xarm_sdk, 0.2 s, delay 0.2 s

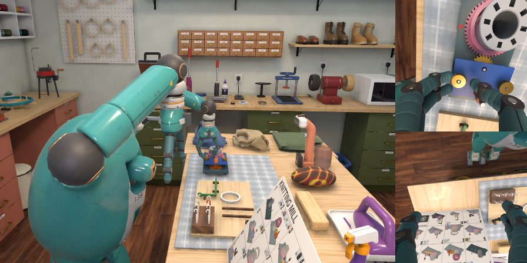R 307 -257 1218, 0 0 -100, 0 100 0, 126, tips 0 -75 146, 12 74 147, -12 74 147. L 356 440 965, 0 0 -100, 98 18 0, 26, tips 0 23 145, 12 -21 146, -12 -21 146. Base. Camera 435 -989 1540, -9 95 -30, 100 9 1
right.set_servo_cartesian([306.9, -257.2, 1218.1, 179.8, 0.2, 179.9])
right.set_gripper_position(850)
right.move_thumb(0.0, -74.9, 145.6)
right.move_index(11.5, 73.7, 146.7)
right.move_middle(-11.5, 73.7, 146.7)
left.set_servo_cartesian([355.6, 440.0, 965.4, 179.9, 0.1, 100.1])
left.set_gripper_position(178)
left.move_thumb(0.0, 22.7, 145.3)
left.move_index(11.5, -21.0, 146.4)
left.move_middle(-11.5, -20.8, 146.1)
base.move(0.0, 0.0, 0.0)

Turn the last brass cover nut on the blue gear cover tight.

right.set_servo_cartesian([306.8, -256.9, 1217.9, 179.8, 0.2, 179.9])
left.set_servo_cartesian([353.8, 441.4, 964.9, 179.9, 0.1, 151.3])
left.set_gripper_position(179)
left.move_thumb(0.0, 22.7, 145.2)
left.move_index(11.5, -21.1, 146.3)
left.move_middle(-11.5, -20.4, 146.0)
